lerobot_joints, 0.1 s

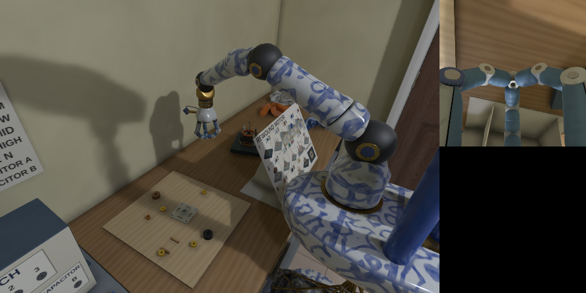R joints -3 57 -22 65 21 61 81, 649 -86 149, 0 0 -100, -19 -98 0, 7, tips 0 -11 132, 10 6 132, -10 5 132. Torso joints 590. Base. Camera 65 635 681, 49 -69 -53, -82 -58 0
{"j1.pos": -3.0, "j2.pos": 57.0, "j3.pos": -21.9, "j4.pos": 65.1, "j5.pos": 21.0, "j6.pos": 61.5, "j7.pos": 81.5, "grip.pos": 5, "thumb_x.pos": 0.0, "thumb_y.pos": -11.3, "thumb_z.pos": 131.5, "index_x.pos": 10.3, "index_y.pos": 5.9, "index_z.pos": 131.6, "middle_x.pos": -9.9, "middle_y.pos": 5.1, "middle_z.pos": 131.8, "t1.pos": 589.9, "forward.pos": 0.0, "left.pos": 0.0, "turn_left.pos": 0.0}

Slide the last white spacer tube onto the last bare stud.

{"j1.pos": 1.2, "j2.pos": 56.8, "j3.pos": -22.8, "j4.pos": 65.8, "j5.pos": 21.3, "j6.pos": 61.5, "j7.pos": 79.9, "grip.pos": 0, "thumb_x.pos": 0.0, "thumb_y.pos": -7.9, "thumb_z.pos": 128.7, "index_x.pos": 3.9, "index_y.pos": 2.4, "index_z.pos": 127.1, "middle_x.pos": -3.8, "middle_y.pos": 2.2, "middle_z.pos": 127.8, "t1.pos": 589.9, "forward.pos": 0.0, "left.pos": 0.0, "turn_left.pos": 0.0}
